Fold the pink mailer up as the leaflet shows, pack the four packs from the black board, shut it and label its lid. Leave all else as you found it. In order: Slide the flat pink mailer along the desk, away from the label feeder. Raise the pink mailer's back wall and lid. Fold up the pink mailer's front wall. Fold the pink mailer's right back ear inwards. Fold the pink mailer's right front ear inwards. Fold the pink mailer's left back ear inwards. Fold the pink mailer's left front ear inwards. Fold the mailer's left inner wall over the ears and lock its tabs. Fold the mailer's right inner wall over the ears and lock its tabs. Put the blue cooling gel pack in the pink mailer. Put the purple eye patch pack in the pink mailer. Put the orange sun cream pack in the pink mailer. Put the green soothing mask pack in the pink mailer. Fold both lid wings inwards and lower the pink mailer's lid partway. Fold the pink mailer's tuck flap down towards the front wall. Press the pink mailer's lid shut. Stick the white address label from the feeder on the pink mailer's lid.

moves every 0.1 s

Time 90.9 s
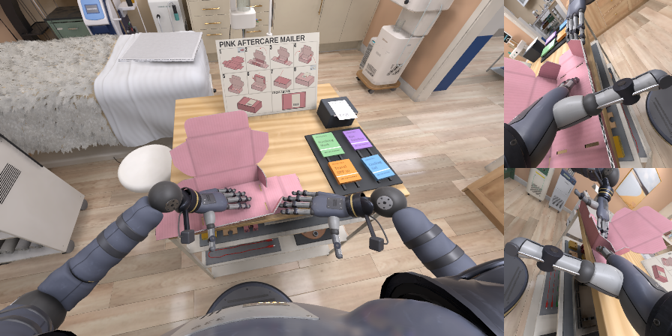C554 R546654309482598505405481527096t622502532i527643597m506653603r483645598l460623585e612611235 L473656313496600500409496459096t622499531i528355595m505341595r481351592l461377585e397620251 E492554

R481500532500494501500m498501499 Li497511511m497511513r501501502
R473503524500495500500m497502498r501500500 Li497510511m497511513r501503503
R468503514500495500500m496503497 Li498511511r501501502
R469504502500496500500 Lr501503503
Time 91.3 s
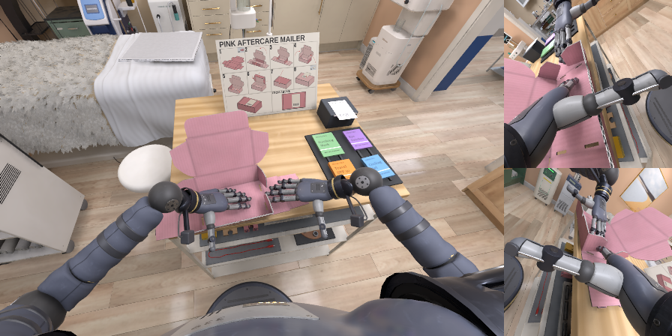C554 R535654320481598503403481518096t622502532i527643597m502655600r482645597l460623585e607617250 L473656313496600500409496459096t622499531i526355596m504341595r482352594l461377585e397620251 E492554

R473506492500497500500i500501499m501499500 Li499509510r502506506
R482505491i500502498m503499500r499500500 Li500511511m499511513r502506507
R493503496i501502498m503499501 Lm500511513r502508509
Li501509510m501511513
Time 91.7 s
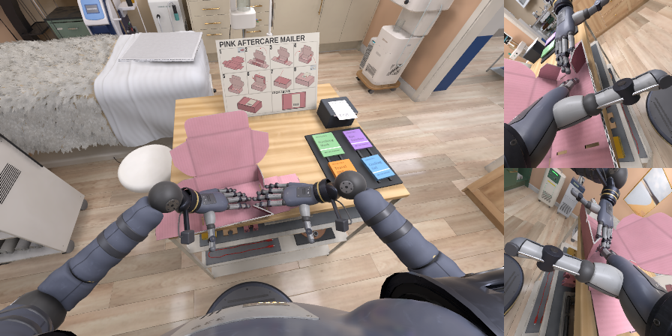C554 R527656317482598503403481515096t622502532i526645596m504654600r482645598l460623585e603619251 L473656313496600500409496459096t622499531i527356596m504342596r482354596l461377585e397620251 E492554

Ri502499501m500499502 Li501510510r502509509
R510501503i502498502 Li500509509m500511513r501508509
R526502505i503498502e511492494 Li500506506
R537501506500499500500i502498502 Li499506505r499507508
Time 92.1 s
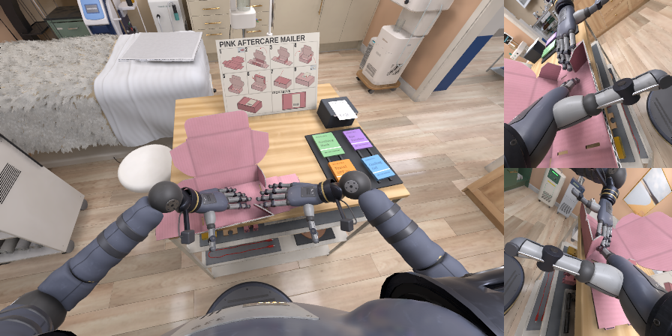C554 R532656318481598503403481515096t622502532i528643597m504654602r482645597l460623585e606618249 L474656313496600500409496459096t622499531i528357597m505343597r483355597l461377585e398620251 E492554

R540498507i500498501 Li498506506m498511513r498508508
R540490510499498500500i498500500 Lr497505505
R538479513499497499500 L496518498i498505506r497503503
R526468515499496496500i499502499 Li499504506m499511513r498502502
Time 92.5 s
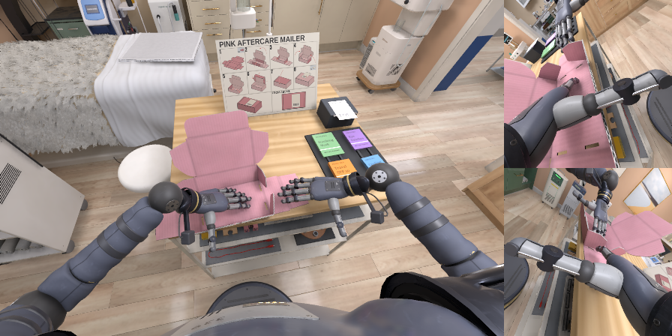C554 R549651320481598503403481512096t622502532i527643597m504653602r482645597l460623585e614610249 L473656313495600501409496459096t622499531i526356596m504342596r481354597l461377585e397620251 E492554

R509460516499494492500 Li500504506m500511513r499502502
R496456516499493488500 Li501506507m501511513r500503502
R490455515499493487500i500500499 Li502503504m502511513r502503504
R492467511499495490500i500501498 Li503498498m503511513r503505506
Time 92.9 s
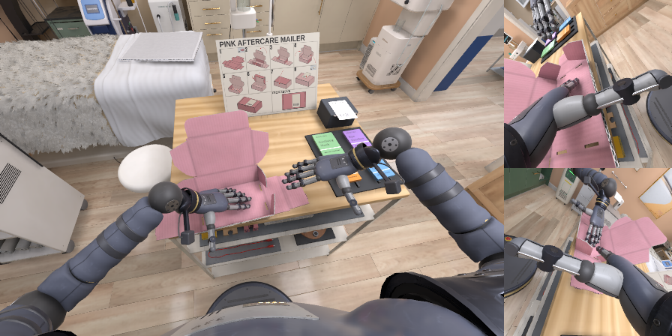C554 R550632326496600501400496503096t622502532i527644597m504653602r482645597l460623585e617603264 L473656313496600500409496459096t622499531i527355596m504341596r482354595l461377585e397620251 E492554

R497486506i500500499 Li504496495r503506507
Li502496494m501511513r501509509
R501501502i500499501 Li500496494m499511513r499510511
Li498499499m497511513r498511512
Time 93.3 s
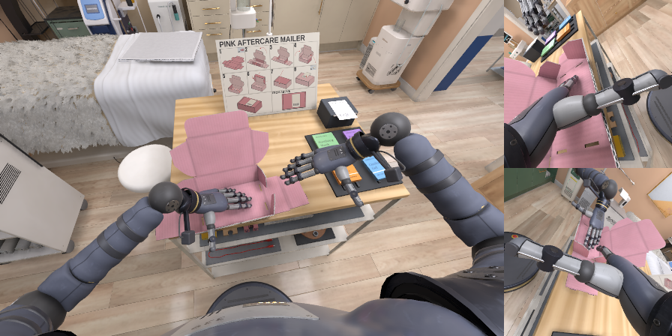C554 R549628327500600500400500501096t622502532i527644596m504653602r482645597l460623585e616602269 L473657313495600501409495458096t622499531i529351589m506340594r483353595l461377585e397620251 E492554

R498500502 L498504498i498503505m496511513r497511511
R495498502 L497487499492501510500r497511512
R487497500500499499500 L496471500i499503505m498511513r499511511
R476496497500499498500 L495460500495501506500m500511511r501506506
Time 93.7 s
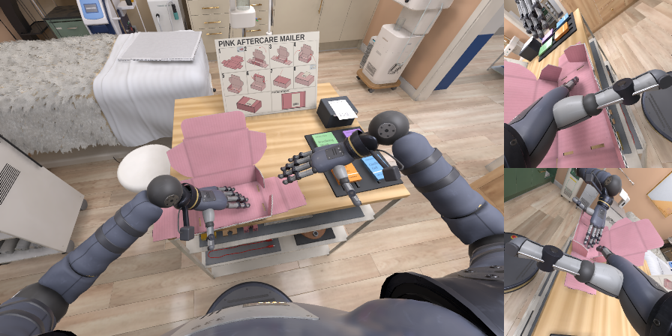C554 R547627326500600500400500501096t622502532i527643597m504653602r482645597l460623585e615602269 L472652311490599497409490459096t622499531i528353593m502348603r480361604l461377585e397618254 E492554

R467497494500499496500e479512520 L484466496499500500500m502502503r502496496
R462499494500498495500 L465485491503499494500i500499498m502496496r502492492
R459501494500497494500 L450501488504498490500m502494494r501493492
R458501494501497494500 L445509487505498488500m501495495r500496495
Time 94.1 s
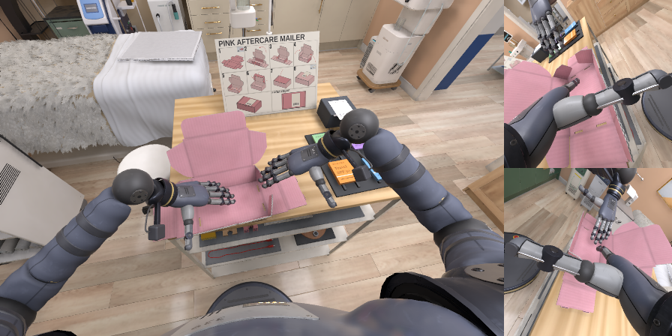C554 R531626324508600500400508498096t622502532i527643597m504653602r482645597l460623585e604607280 L459642309496600499409496458096t622499531i527356597m504349605r482357600l461377585e385611246 E492554

R459503494501498495500 L444513487506498487500i500497496r500498498e463466438
R461506494500498496500 L445514487506497488500e469462443
R466513494500498497500 L444512489505498490500m500499498e475461455
R471521495501499498500 L441510493504499493500i500499498e482465469
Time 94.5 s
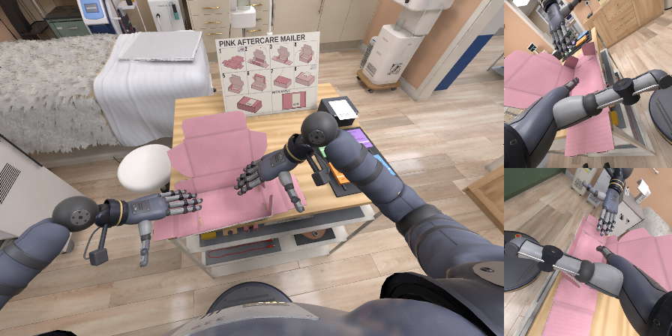C554 R515629322515599500401515495096t622502532i527643597m504653602r482645597l460623585e591611289 L437647304514599507412515456096t622499531i527355595m504346602r482355597l461377585e371596223 E492554

R476527496 L440509499502501497500m500497497e490477482
R480530495 L441508504m500496494
R483532495 L453506521500503500500i501497496m500497496e506515512
R484531496 L470506542500503500500m500502502e515534535
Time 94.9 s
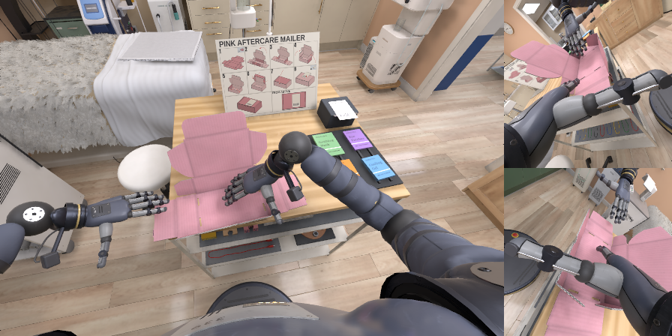C554 R505642320516599501401516495096t622502532i527643597m504653602r482645597l460623585e585617287 L413650308518598509411520458096t622499531i527356597m504344599r482355598l461377585e370592221 E492554

R487529497 L486508555
R494525499 L495510556499502501500i500499499
R499522500 L507512543
R500520499 L520514526500501501500
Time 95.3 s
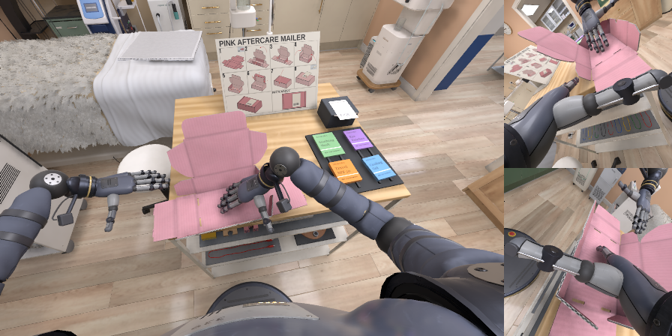C554 R502652319515599501401515495096t622502532i527643597m505656599r482645597l460623585e583619283 L410654329518598507410520461096t622499531i527354594m504347602r482355598l461377585e378604241 E492554

R501523498 L527517514
R501526498499500497500m500494507 L528519511501500501500
R501525499i499498504m500491511r501497504 L520515509i500501501
R501521499m500490513r501493508 L508508505
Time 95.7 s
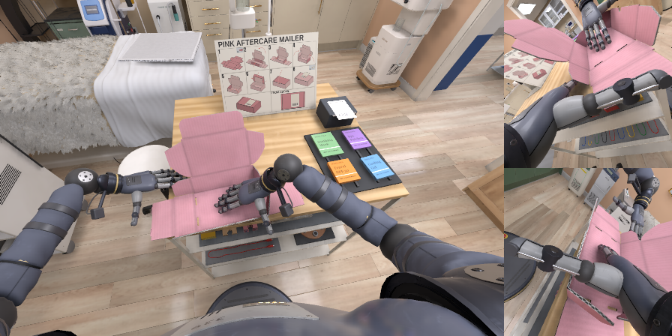C554 R500657321506600503400507495096t622502532i527647592m504661592r482649593l460623585e584621280 L420660335517598508410519461096t622499531i527354595m504347602r482355598l461377585e383610248 E492554

Ri500495507m500490513r501490511
R501517498i499490511r501489512 Li500502502
Ri499492510m499490513r501489512
Ri499492509m499489513
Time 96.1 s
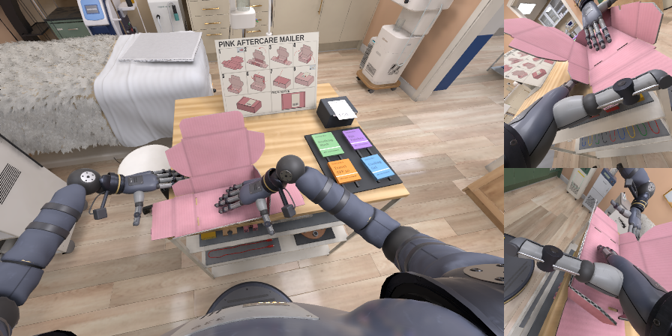C554 R500657321504600503400504495096t622502532i527646594m504659594r482647595l460623585e585621279 L421661335517598508410519461096t622499531i527357597m504347602r482355598l461377585e384610248 E492554

Ri500491510m499489513r501489511
Ri500494506r501489511 L498502503
Ri500494506r501489511 L498503504
Ri500493507m500489512r501490510
